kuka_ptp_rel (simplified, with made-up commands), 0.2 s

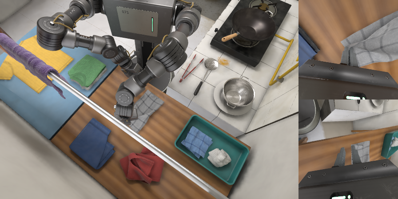R joints 112 7 -115 131 -33 -21 -140, 369 63 835, 13 56 -82, 19 80 58, 20. L joints 113 -5 -139 73 -40 34 -160, 617 41 804, 3 -8 -100, -42 91 -8, 2. Torso joints 576. Base. Camera 841 224 1751, -37 -9 -93, -22 98 -1

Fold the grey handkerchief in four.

R: PTP_REL {A1 0.03, A2 -0.09, A3 0.02, A4 -0.03, A5 -0.03, A6 0.01, A7 0.07}
L: PTP_REL {A1 0.02, A2 0.08, A3 0.02, A4 0.09, A5 0.02, A6 -0.05, A7 0.00}
L: GRIP(14.5)
